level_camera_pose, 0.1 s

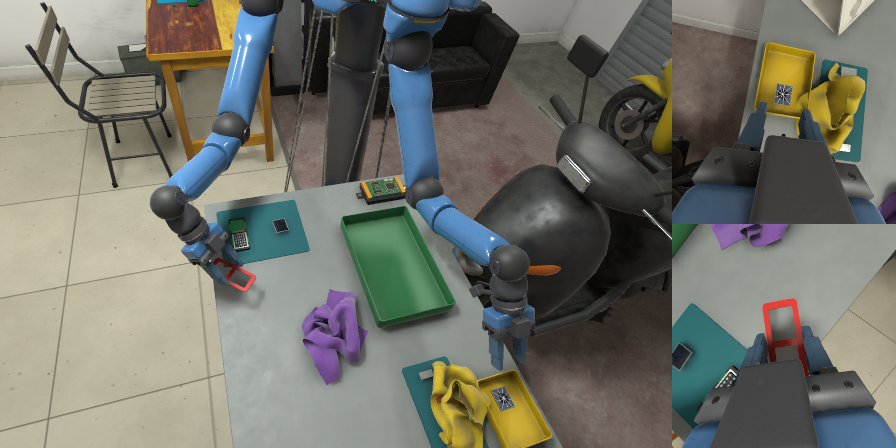R -190 844 510, 52 82 -25, -43 0 -90, 50. L 446 815 304, 18 79 -58, -96 0 -29, 47. Base. Camera 1741, 7 78 62, 100 -8 0
R453711378552582475457500410050 L611704326518579442404500471047 B500500500

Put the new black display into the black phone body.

R453711378552582475457500410041 L610701331517579442404500471047
